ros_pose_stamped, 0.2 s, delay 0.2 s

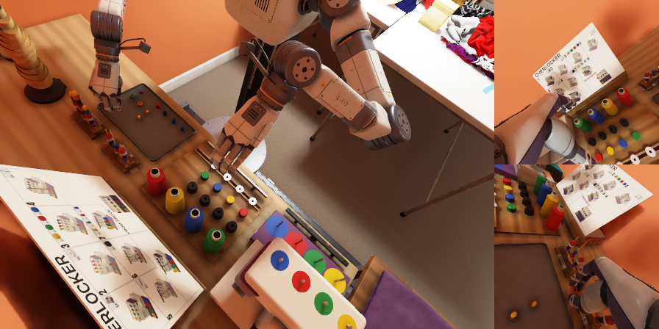R 547 -136 866, 0 0 -100, 77 64 0, 11, tips 14 33 125, 24 60 126, 6 59 125, -10 41 60, -21 41 54. L 500 290 1074, 0 0 -100, -100 0 0, 96, tips 15 12 123, 21 -106 124, 4 -106 125, -13 -107 122, -28 -104 102. Base. Camera 790 448 1550, -50 -19 -85, -65 73 22
right_pose: {position: {x: 0.5474, y: -0.1358, z: 0.8661}, orientation: {x: -0.426, y: -0.905, z: -0.002, w: 0.001}}
right_gripper: {position: 0.0112}
right_thumb: {thumb_x: 0.0144, thumb_y: 0.0334, thumb_z: 0.1251}
right_index: {index_x: 0.0242, index_y: 0.0599, index_z: 0.1261}
right_middle: {middle_x: 0.0060, middle_y: 0.0593, middle_z: 0.1248}
right_ring: {ring_x: -0.0095, ring_y: 0.0411, ring_z: 0.0595}
right_little: {little_x: -0.0215, little_y: 0.0407, little_z: 0.0541}
left_pose: {position: {x: 0.5002, y: 0.2901, z: 1.0737}, orientation: {x: -0.707, y: 0.707, z: 0.001, w: 0.000}}
left_gripper: {position: 0.0960}
left_thumb: {thumb_x: 0.0150, thumb_y: 0.0120, thumb_z: 0.1231}
left_index: {index_x: 0.0211, index_y: -0.1057, index_z: 0.1242}
left_middle: {middle_x: 0.0040, middle_y: -0.1062, middle_z: 0.1253}
left_ring: {ring_x: -0.0126, ring_y: -0.1069, ring_z: 0.1215}
left_little: {little_x: -0.0282, little_y: -0.1044, little_z: 0.1022}
base: {forward: 0.0000, left: 0.0000, turn_left: 0.000}

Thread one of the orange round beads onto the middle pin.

right_pose: {position: {x: 0.5776, y: -0.0554, z: 0.9248}, orientation: {x: -0.426, y: -0.905, z: -0.001, w: 0.001}}
right_gripper: {position: 0.0000}
right_thumb: {thumb_x: 0.0161, thumb_y: 0.0400, thumb_z: 0.1236}
right_index: {index_x: 0.0229, index_y: 0.0553, index_z: 0.1245}
right_middle: {middle_x: 0.0060, middle_y: 0.0573, middle_z: 0.1248}
right_ring: {ring_x: -0.0096, ring_y: 0.0413, ring_z: 0.0593}
right_little: {little_x: -0.0203, little_y: 0.0404, little_z: 0.0549}
left_pose: {position: {x: 0.5004, y: 0.2904, z: 1.0736}, orientation: {x: -0.707, y: 0.707, z: 0.000, w: 0.000}}
base: {forward: 0.0000, left: 0.0001, turn_left: 0.000}
